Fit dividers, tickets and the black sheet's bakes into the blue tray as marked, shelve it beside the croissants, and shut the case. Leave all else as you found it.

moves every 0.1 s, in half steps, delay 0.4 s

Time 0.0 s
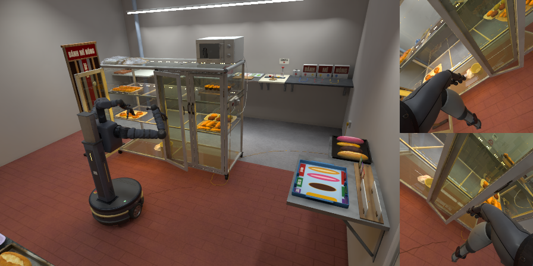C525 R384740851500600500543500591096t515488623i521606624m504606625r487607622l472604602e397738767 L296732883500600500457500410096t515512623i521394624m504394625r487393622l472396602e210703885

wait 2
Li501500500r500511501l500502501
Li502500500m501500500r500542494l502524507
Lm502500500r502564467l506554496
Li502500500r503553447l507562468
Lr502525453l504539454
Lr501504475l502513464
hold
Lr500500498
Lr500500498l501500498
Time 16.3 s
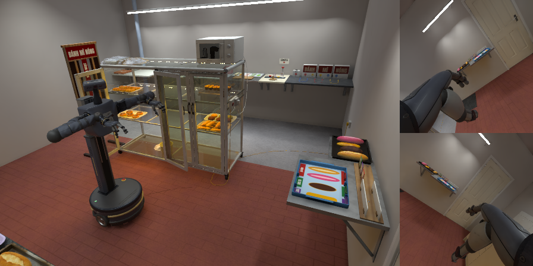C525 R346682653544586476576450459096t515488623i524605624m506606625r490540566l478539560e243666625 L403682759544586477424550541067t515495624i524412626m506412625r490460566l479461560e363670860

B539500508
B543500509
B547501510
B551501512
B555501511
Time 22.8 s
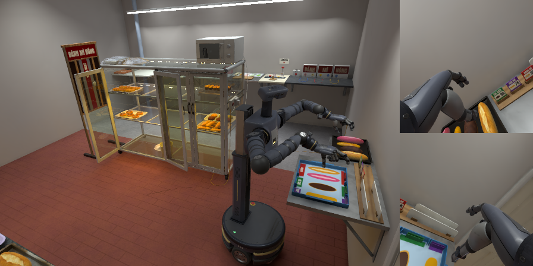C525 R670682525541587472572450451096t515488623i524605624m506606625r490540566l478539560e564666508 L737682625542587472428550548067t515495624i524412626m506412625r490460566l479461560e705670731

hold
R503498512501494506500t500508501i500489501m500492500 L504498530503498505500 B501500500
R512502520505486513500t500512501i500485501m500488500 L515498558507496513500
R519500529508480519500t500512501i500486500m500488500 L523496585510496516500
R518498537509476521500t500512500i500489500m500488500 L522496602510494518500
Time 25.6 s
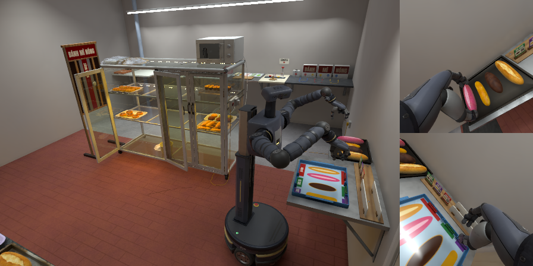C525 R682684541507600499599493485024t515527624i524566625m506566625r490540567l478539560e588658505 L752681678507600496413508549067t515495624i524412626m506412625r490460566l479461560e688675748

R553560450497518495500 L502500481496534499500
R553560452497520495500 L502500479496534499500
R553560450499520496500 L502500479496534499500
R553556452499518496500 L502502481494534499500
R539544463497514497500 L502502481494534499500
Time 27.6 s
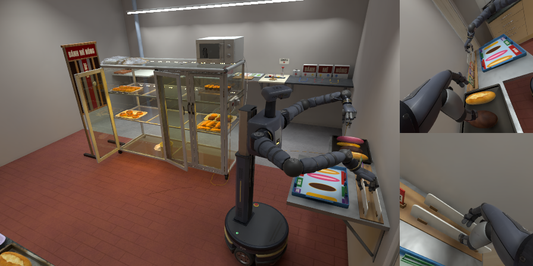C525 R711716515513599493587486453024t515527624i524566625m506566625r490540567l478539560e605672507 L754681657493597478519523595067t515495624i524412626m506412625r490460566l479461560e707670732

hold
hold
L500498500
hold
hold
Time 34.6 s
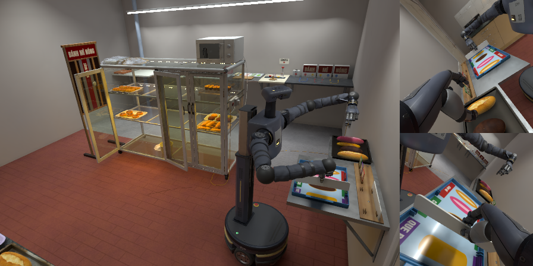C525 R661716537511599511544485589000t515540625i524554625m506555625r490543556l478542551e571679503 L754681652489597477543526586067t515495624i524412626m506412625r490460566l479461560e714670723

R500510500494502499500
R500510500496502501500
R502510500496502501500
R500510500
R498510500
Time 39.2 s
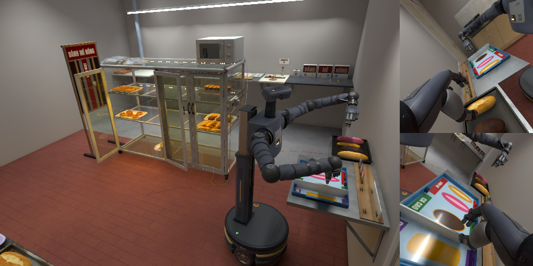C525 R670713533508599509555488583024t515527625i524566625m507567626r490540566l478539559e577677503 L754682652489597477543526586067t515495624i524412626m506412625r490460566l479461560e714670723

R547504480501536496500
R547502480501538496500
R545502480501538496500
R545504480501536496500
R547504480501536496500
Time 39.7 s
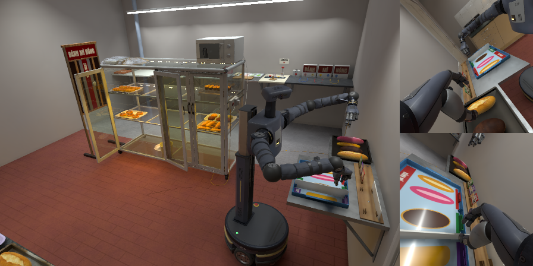C525 R682714528514599506579485559024t515527625i524566625m507567626r490540566l478539559e579676503 L754681652489597477543526586067t515495624i524412626m506412625r490460566l479461560e713670724

R547504480501538496500e523486501
R545502480501538496500e527480502
R545502480499536496500
R545502480499536496500
R547502480501538496500
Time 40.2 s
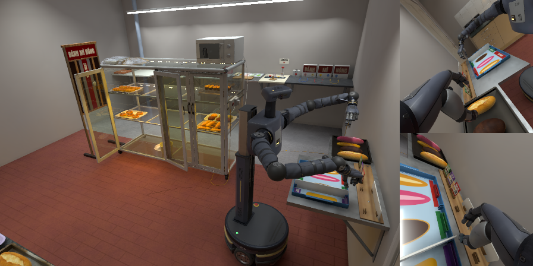C525 R693715523518598503593482532024t515527625i524566625m507567626r490540566l478539559e584675503 L754681652489597477543526586067t515495624i524412626m506412625r490460566l479461560e714670723

R547504480501538496500
R547504480501538496500
R547502480501538496500
R547502480501538494500
R547502482501538494500
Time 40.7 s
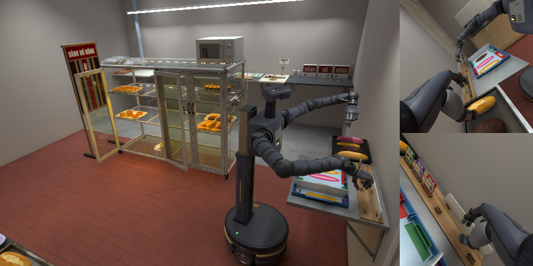C525 R707715516521598496598478495024t515527625i524566625m507567626r490540566l478539559e593671504 L754681652489597477543526586067t515495624i524412626m506412625r490460566l479461560e714670723

R540502485501532496500
R526502488502522498500
R513502493500512500500e516494507
R505500497
hold
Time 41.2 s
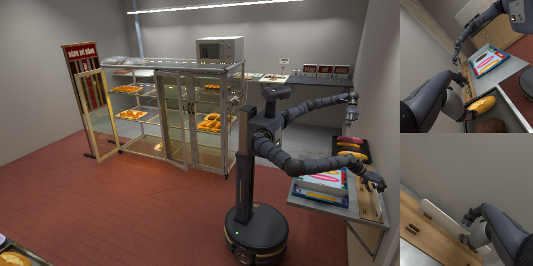C525 R720716511523597490589475462024t515527625i524566625m507567626r490540566l478539559e606673507 L754681652489597477543526586067t515495624i524412626m506412625r490460566l479461560e714670723

hold
hold
R502514500500498498500
R506530499
R505540497502498500500
R504538499
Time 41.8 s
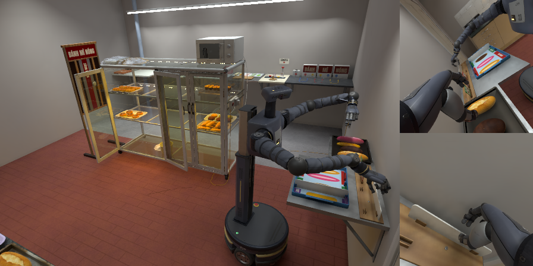C525 R723716509522597488586475455024t515527625i524566625m507567626r490540566l478539559e612672509 L754681652489597477543526586067t515495624i524412626m506412625r490460566l479461560e714670723

R500530500
R500518500
R500508500
hold
hold
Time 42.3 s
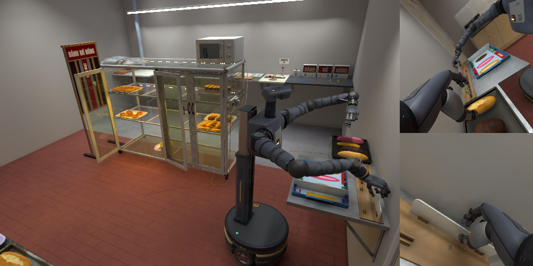C525 R724724509523597489586474456024t515527625i524566625m507567626r490540566l478539559e612677509 L754681652489597477543526586067t515495624i524412626m506412625r490460566l479461560e714670723

hold
Rt500506500i500495500m500494500
hold
Rt500506500i500495500m500494500
Rt500506500i500495500m500494500
Rt500506500i500495500m500494500
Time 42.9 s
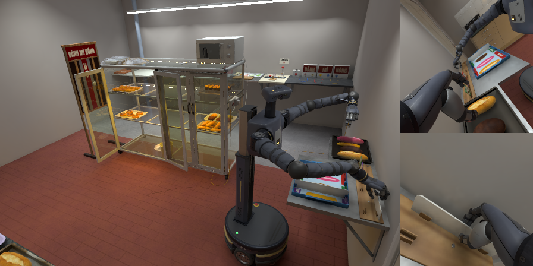C525 R724726509523597489586474456024t515528625i524566625m507566626r490540566l478539559e612678509 L754681652489597477543526586067t515495624i524412626m506412625r490460566l479461560e714670723

Rt500506500i500494500m500494500
Rt500506500i500494500m500494500
Rt500501500i500494500m500497500
Rt500506498i499498499m500497498
Rt501512496i498497498m499496497r500500499l501500499
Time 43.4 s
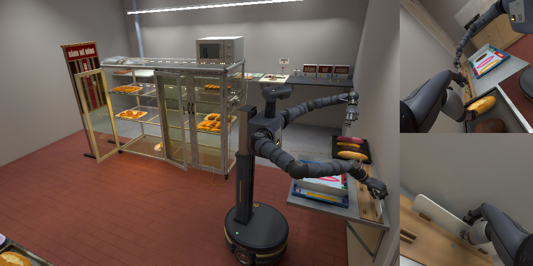C525 R724726509523597489586474456005t515537625i524558626m507556626r490540566l478539559e612678509 L754681652489597477543526586067t515495624i524412626m506412625r490460566l479461560e714670723

Rt502518493i498496497m499494496r500500497l501501497
Rt502518493i499494497m499493496
R500490500t502516494m499492496r500500497
R500474500r500500497l500500498
R491454504i498493498l500500498
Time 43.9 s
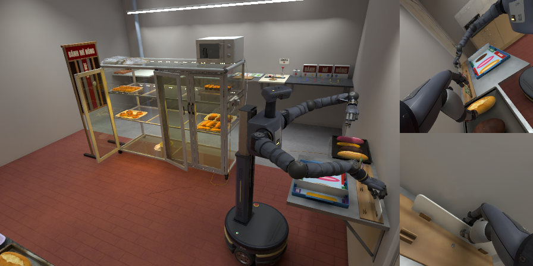C525 R724726509523597489586474456001t515539625i523555625m506554626r490540565l479539559e612678509 L754681652489597477543526586067t515495624i524412626m506412625r490460566l479461560e714670723

R476436511r500500497l500501498e480466492
R463432520498498500500r500500497l500501498e467462489
R453438531498494500500e461466488
R453456537498484500500t501515495r500501497l500501498e454478487
R461476537498472502500
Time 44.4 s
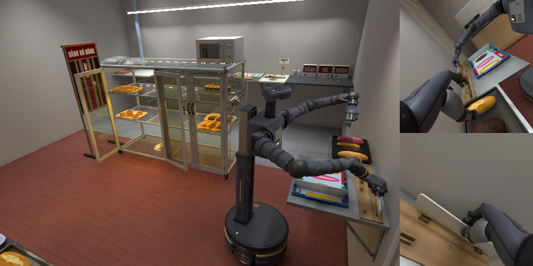C525 R722720510523597489586474456000t515540624i524555625m506554625r490540561l479540555e611676509 L754682652489597477543526586067t515495624i524412626m506412625r490460566l479461560e714670723

R467492536499464504500
R467498538498462502500
R468500540498464502500r499501499l500500499
R468500542498464502500
R468498542498464502500
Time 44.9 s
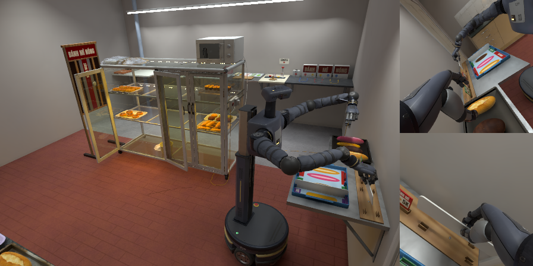C525 R712708517524597490591474467000t515540625i524555626m506554625r490541557l478541552e601669506 L754681652489597477543526586067t515495624i524412626m506412625r490460566l479461560e714670723

R468498540498462502500
R468498540498462502500e475492497
R466500540498464502500
R466500540498464502500t500514495r500501500
R468500542499462504500
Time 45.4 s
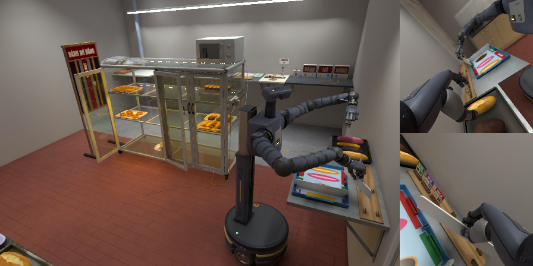C525 R703708529524597497597476504000t515540625i524555626m506554625r490542556l478542551e592669504 L754681652489597477543526586067t515495624i524412626m506412625r490460566l479461560e714670723

R468500540497462505500
R468500540497464503500
R468500540498464502500
R468500540498464502500
R468500540498464502500
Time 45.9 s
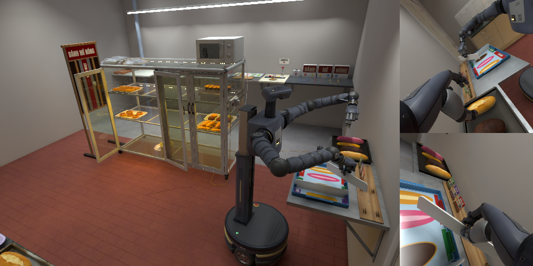C525 R694708541522598503590479537000t515540625i524555626m506554625r490543556l478542551e587669503 L754681652489597477543526586067t515495624i524412626m506412625r490460566l479461560e714670723

R468500542498462502500
R468500542497462503500e508500500
R468500542497464503500
R470500539499464504500
R473504535499464504500t499514495i498492497m500493497
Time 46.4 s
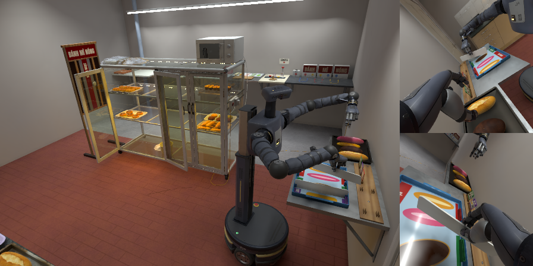C525 R685708552518598507573482566000t515540625i524555626m506554625r490543556l478542551e586672503 L754681652489597477543526586067t515495624i524412626m506412625r490460566l479461560e714670723

R479516527498470502500
R486534519
R492538510500496502500
R495530503
R498516500
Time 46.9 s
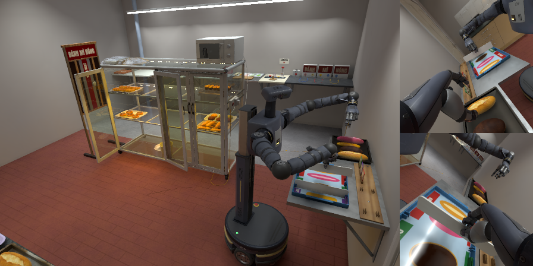C525 R677709562512599510547485587000t515540625i523555626m506554626r490543556l478542551e590673503 L754681652489597477543526586067t515495624i524412626m506412625r490460566l479461560e713669724

R500508500
hold
hold
hold
hold
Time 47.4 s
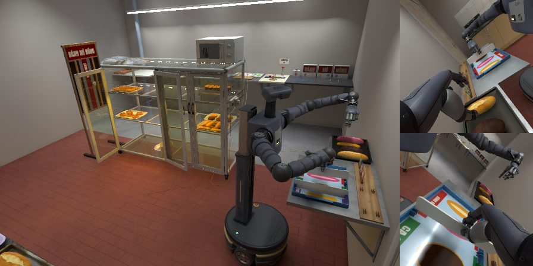C525 R675716564511599511544485589000t515540625i523555626m506554626r490543556l478542551e590677503 L754681652489597477543526586067t515495624i524412626m506412625r490460566l479461560e713669724

R500500500498498500500
R500500500497498503500
R502502500495498505500
R502504500495498507500
R502506500497500505500e512490499
R500508500498500502500
R498510500
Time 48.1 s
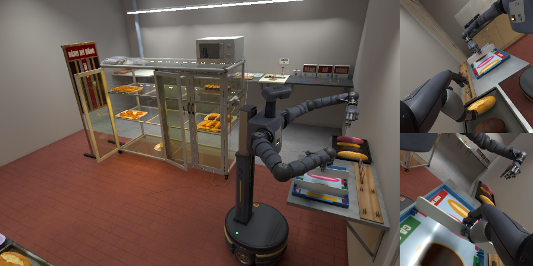C525 R675716564509599509543488589000t515540625i523555626m506554626r490543556l478542551e591677504 L754681652489597477543526586067t515495624i524412626m506412625r490460566l479461560e713669724

R496510501
R496508501
R497508503
R497510503
R498510500500500502500
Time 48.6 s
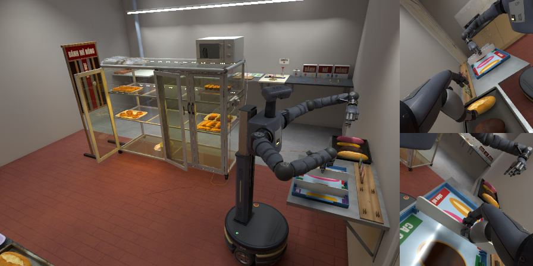C525 R675719564506600507543491590000t515540625i523555626m506554626r490543556l478542551e594676504 L754681652489597477543526586067t515495624i524412626m506412625r490460566l479461560e713669724

R500510500
R502510500501500504500
R502510500
R502508500503500503500
R502508498503500503500
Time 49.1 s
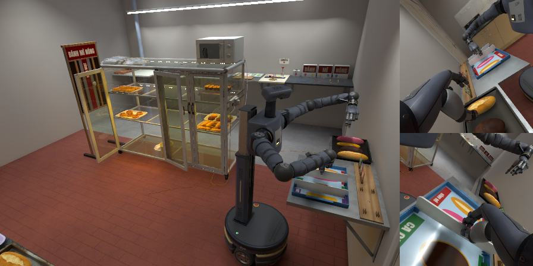C525 R675721564506600507543491590000t514540625i523555626m506554626r490543556l478542551e593677504 L754681652489597477543526586067t515495624i524412626m506412625r490460566l479461560e713669724

R502510498
R502510500500500502500
R502510500
R500508500
R498506500
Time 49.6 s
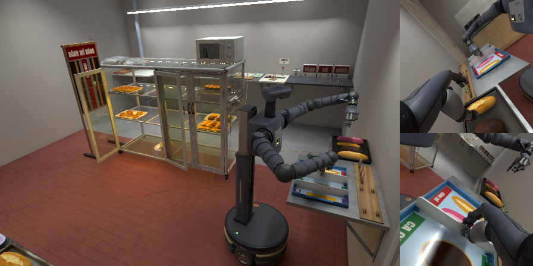C525 R675724564502600509543491590000t514540625i523555626m506554626r490543556l478542551e595678504 L754681652489597477543526586067t515495624i524412626m506412625r490460566l479461560e713669724

hold
R500502500
hold
hold
Rt499510496i499494497m500494497
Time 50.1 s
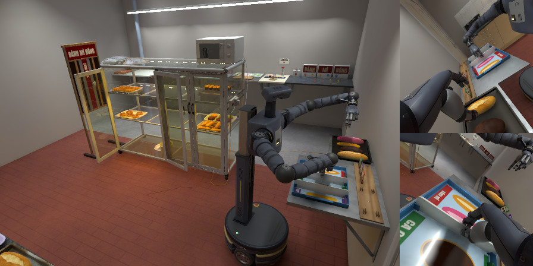C525 R675726564502600509543491590000t514540625i523555626m506554626r490543556l478542551e595679504 L754681652489597477543526586067t515495624i524412626m506412625r490460566l479461560e713669724

Rt500503499i500498499m500498499
Rt500499500i500501500m500501500
Rt500498500i500502500m500503500
Rt500497500i500504500m500504500
Rt500496500i500505500m500504500
Rt500489500i500511500m500510500r500499502l501499504
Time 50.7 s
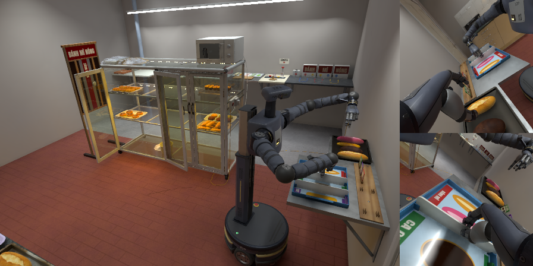C525 R675726564502600509543491590000t515540625i523555625m506555626r490543556l478542551e595679504 L754681652489597477543526586067t515495624i524412626m506412625r490460566l479461560e713669724

Ri500508500r500498506l500499503
Rr500499504l501498506
Rm500502500r500499503l500499503
Rr500500502l500500503
Rl500500502
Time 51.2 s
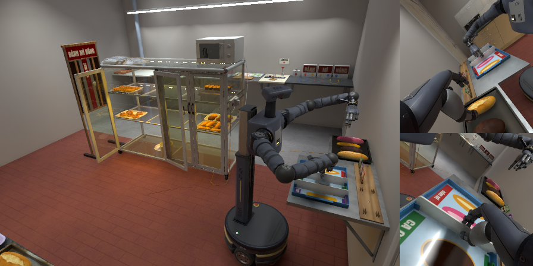C525 R675727564502600509543491590016t514532625i523563625m506563626r490542557l478541553e595680504 L754681652489597477543526586067t515495624i524412626m506412625r490460566l479461560e713669724

R500496500r500500502
R500480500r500500502
R502462500r500500502l501500501
R511442495r500500502l501500501e512472499
R523432493500502500500e519464504
R536448496500512500500
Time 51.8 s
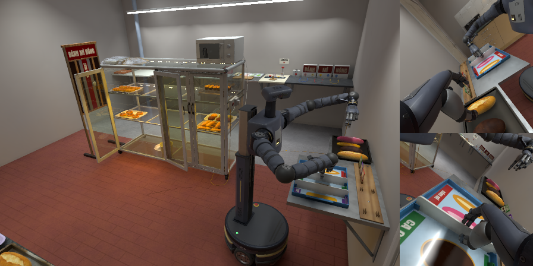C525 R675726564502600509543491590025t514527625i523567625m506567626r490541563l478540558e595679504 L754681652489597477543526586067t515495624i524412626m506412625r490460566l479461560e713669724

R546472504500522500500r500499501
R547490508500530500500
R545496509500534500500r500500501
R545500511500536500500
R548500512498536500500
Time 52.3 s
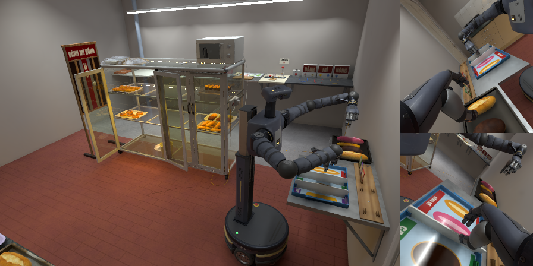C525 R680713563502600509547491588025t514527625i523567625m506567626r490541565l479539559e599673505 L754681652489597477543526586067t515495624i524412626m506412625r490460566l479461560e714670723

R550500512498536498500
R552502511500534498500e532472514
R550502512500534498500e534468517
R550500512500536498500
R550500512500536500500
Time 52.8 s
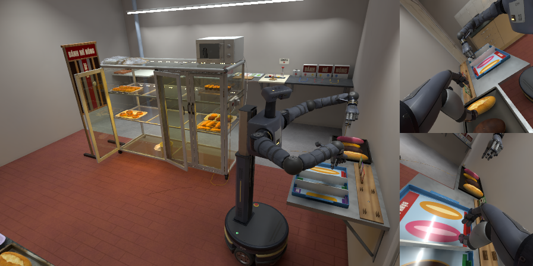C525 R693711566504600508571492570025t514527625i523567625m506567626r490540566l479539559e606668507 L754681652489597477543526586067t515495624i524412626m506412625r490460566l479461560e714670723

R550500512500536500500
R550502512498536498500
R550500512498536498500
R550500512500536500500e546478535
R550500512500536500500
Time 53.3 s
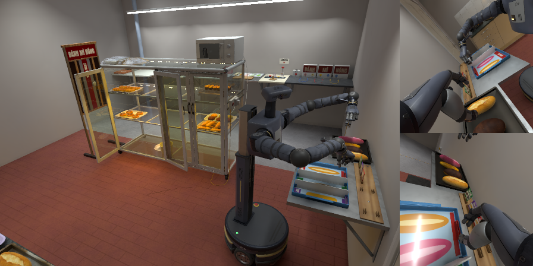C525 R707712569507600505590492543025t514527625i523567625m506567626r490540566l479539559e615661512 L754681652489597477543526586067t515495624i524412626m506412625r490460566l479461560e713670724

R550502514500534500500
R550500514500534498500
R550500512498536498500
R550500512498536500500
R550502512498536500500
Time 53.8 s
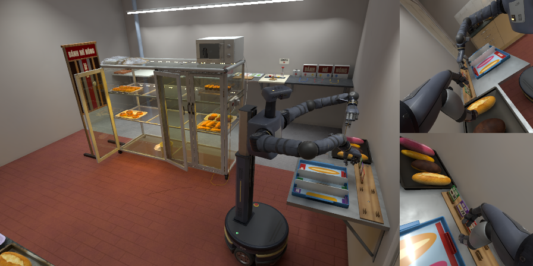C525 R719712571508600503599492514025t514527625i523567625m506567626r490540566l479539559e628656521 L754681652489597477543526586067t515495624i524412626m506412625r490460566l479461560e714670723

R550502512500534500500
R552502511500534498500e546498562
R548500512498534498500
R535500511498526498500
R522500506500516500500e520516528
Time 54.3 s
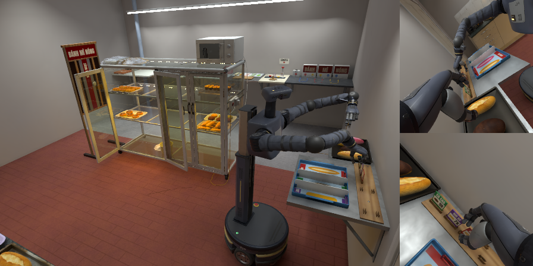C525 R733712575508600499598492482025t514527625i523567625m506567626r490540566l479539559e641655534 L754681652489597477543526586067t515495624i524412626m506412625r490460566l479461560e714670723

R510500500500508500500
hold
hold
hold
hold
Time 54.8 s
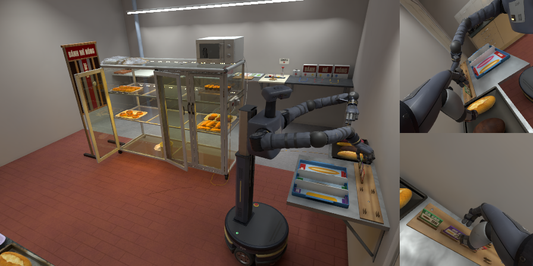C525 R745713578507600496589492454025t514527625i523567625m506567626r490540566l479539559e651656547 L754682652489597477543526586067t515495624i524412626m506412625r490460566l479461560e714670723

hold
R498516500500498500500e500522492
R498532500500498498500e501538487
R498540500500498498500e504546489
R500538500e502544491
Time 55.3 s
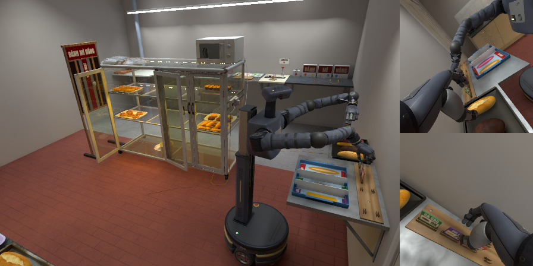C525 R746713577507600496588492453025t514527625i523567625m506567626r490540566l479539559e652657548 L754681652489597477543526586067t515495624i524412626m506412625r490460566l479461560e714670723

R500530500e503538495
R500518500e504528499
Re502514500
R498502500
hold
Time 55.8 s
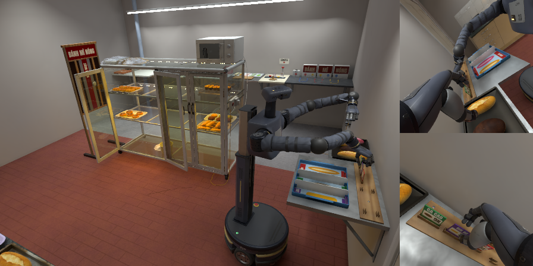C525 R746720578508600496589491455025t514527625i523567625m506567626r490540566l479539559e652666546 L754681652489597477543526586067t515495624i524412626m506412625r490460566l479461560e714670723

hold
hold
hold
Rt501506500i500495500m500494500
hold
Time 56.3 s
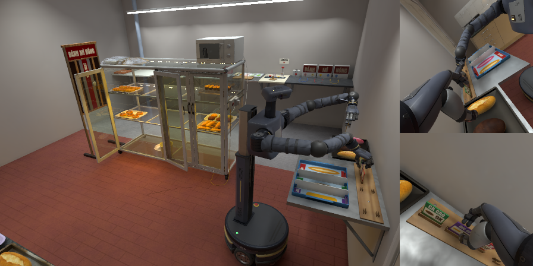C525 R746723578508600496589491454025t514527625i523567625m506567626r490540566l479539559e652670545 L754681652489597477543526586067t515495624i524412626m506412625r490460566l479461560e714670723

Rt500506500m500494500
Rt500506500i500495500m500494500
Rt500505500i500495500m500494500
Rt500505500i500495500m500494500
Rt500506500i500495500m500494500
Rt500506500i500495500m500495500
R500492500t500501499i500495500m500498499
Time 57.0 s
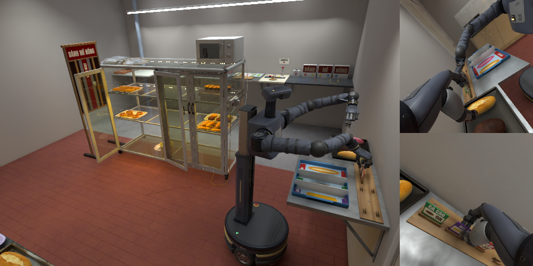C525 R746723578508600496589491454010t515535625i523560625m506559626r490540566l479539559e652669545 L754681652489597477543526586067t515495624i524412626m506412625r490460566l479461560e714670723

R500478500t500505498i500499499m500496498e500508498
R493458504t501511496i499497498m499494497r500500498l500500499e499502496
R479444509t501517494i499496497m499493496r500500497l500500497
R465438508t501517494i499494498m499492496
R451442500r500500497
